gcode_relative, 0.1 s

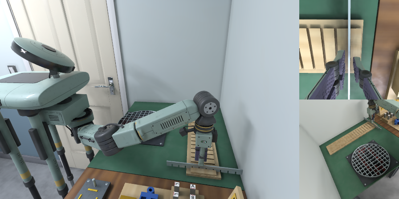R 831 -120 944, -1 1 -100, 1 -100 -1, 15. Base. Camera 786 -651 1444, -24 88 -41, 97 23 -7

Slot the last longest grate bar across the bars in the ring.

G91 G1 X0.5 Y-0.3 Z-6.1
